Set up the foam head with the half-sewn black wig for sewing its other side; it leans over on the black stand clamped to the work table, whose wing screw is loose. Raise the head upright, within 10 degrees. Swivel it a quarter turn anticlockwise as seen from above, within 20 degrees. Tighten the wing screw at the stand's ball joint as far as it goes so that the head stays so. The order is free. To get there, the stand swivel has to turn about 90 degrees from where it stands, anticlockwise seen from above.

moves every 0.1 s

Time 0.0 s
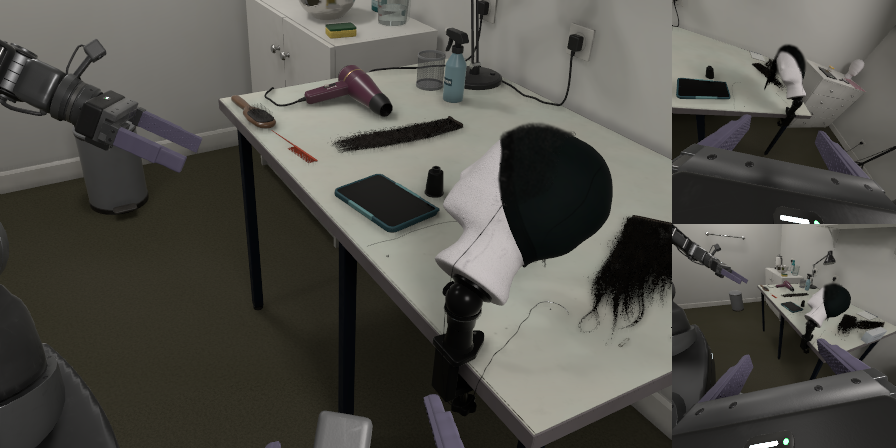C534 R505601329501544590595471513110e430534253 L446613468590543492502478402110e366535407

hold
L503502500502499503500
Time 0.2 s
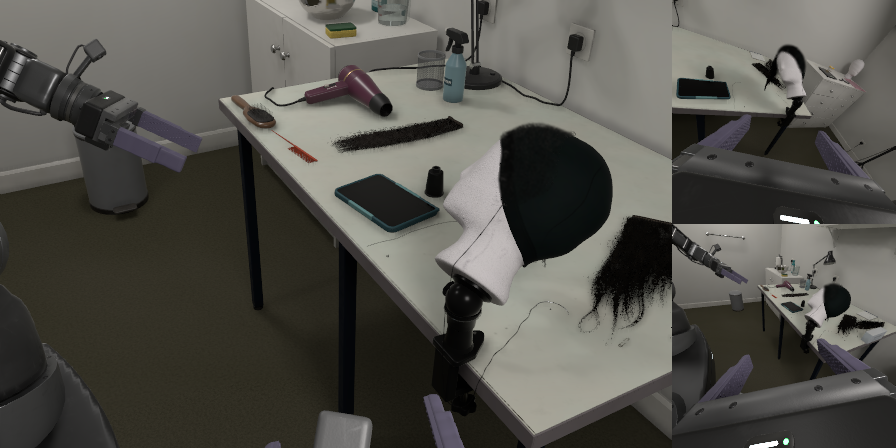C534 R505601329501544590595471513110e430534253 L446613468590543493502478402110e366535407

L507505501505496508500
L513508501508493515500
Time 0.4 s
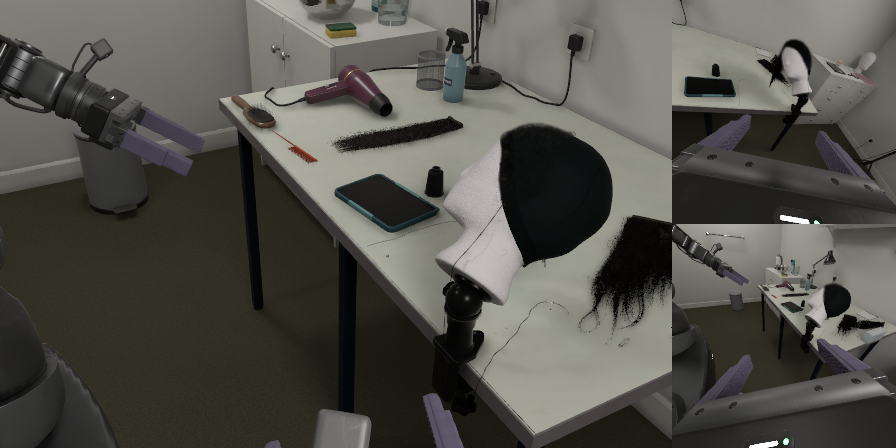C534 R505601329501544590595471513110e430534253 L448615468586550498508483402110e366533405

L519511501510491520500
L523514502510490523500
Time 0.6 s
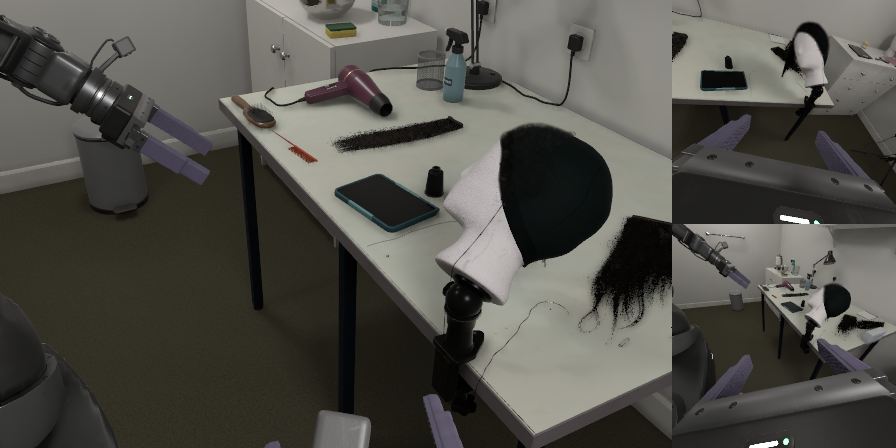C534 R505601329501544590595471513110e430534253 L452618468577564508517492402110e367532400

L526515502508490525500
L530515501505490525500e534487501
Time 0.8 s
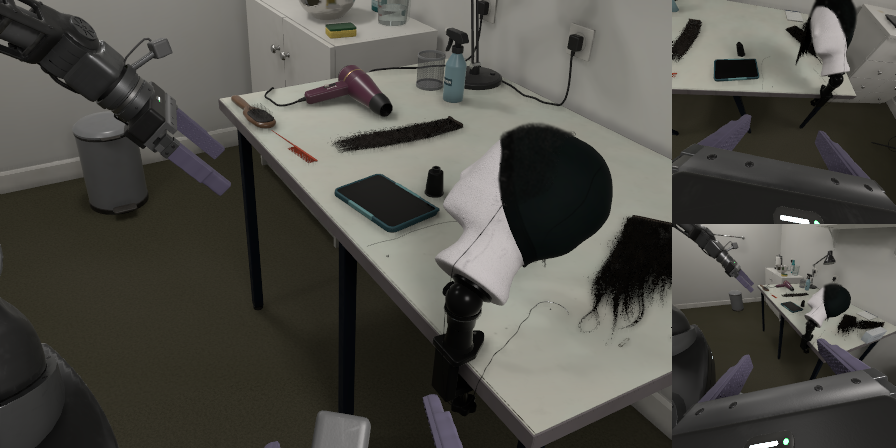C534 R505601329501544590595471513110e430535253 L458622469562577517525501403110e372528397

L536516499501492523500
L541517497497494522500
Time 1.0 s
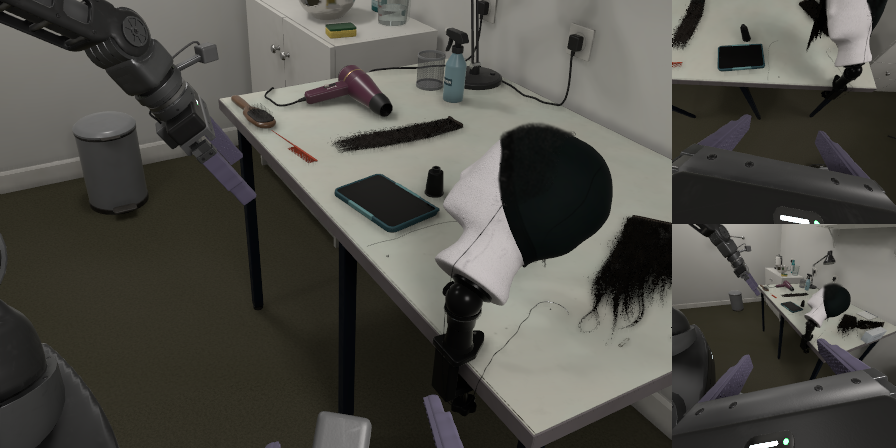C534 R505601329501544590595471513110e430535253 L466625469547586519529505405110e381526400

L546519495493497520500
L550520495490500517500
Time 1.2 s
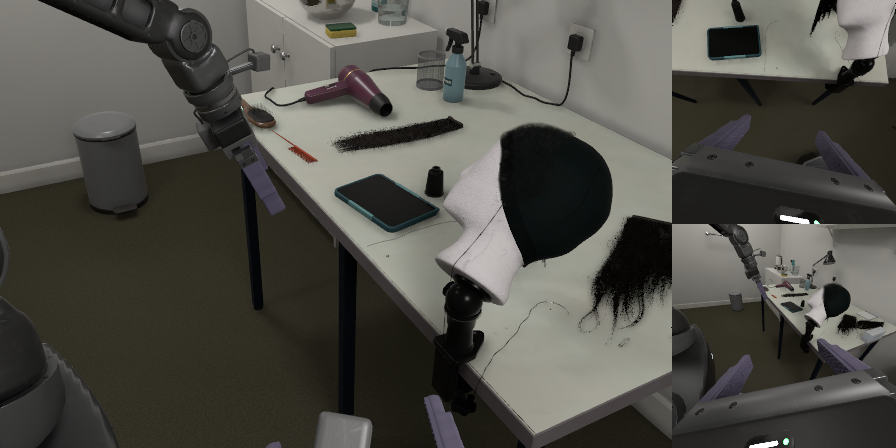C534 R505601329501544590595471513110e430535253 L477630468533593513530503405110e393527409

L552520493487505511500
L554520491485509505500
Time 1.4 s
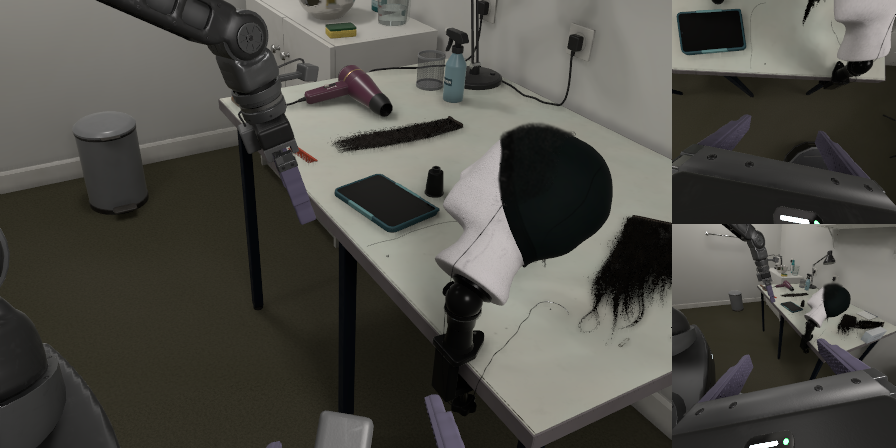C534 R505601329501544590595471513110e430535253 L488634467527596502526494403110e405531419

L555519490484513497500
L555518490483514491500
